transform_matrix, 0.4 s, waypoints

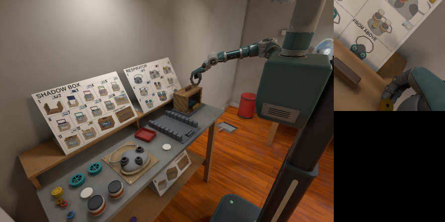R 605 -333 1013, 3 1 -100, 100 8 3, 18, tips 15 31 124, 24 64 125, 7 64 125, -10 42 56, -22 41 51. Base. Camera 24 702 1447, 56 -66 -50, -77 -63 -4
matrix: -0.083 0.996 0.032 0.605 0.997 0.082 0.013 -0.333 0.011 0.033 -0.999 1.013; gripper: 0.018; thumb: 0.015 0.031 0.124; index: 0.024 0.064 0.125; middle: 0.007 0.064 0.125; ring: -0.010 0.042 0.056; little: -0.022 0.041 0.051
base: 0.000 0.000 0.000

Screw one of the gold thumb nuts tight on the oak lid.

matrix: -0.082 0.996 0.031 0.605 0.997 0.082 0.014 -0.334 0.011 0.032 -0.999 1.008; gripper: 0.003; thumb: 0.017 0.043 0.121; index: 0.022 0.055 0.123; middle: 0.006 0.059 0.123; ring: -0.011 0.042 0.056; little: -0.022 0.041 0.050
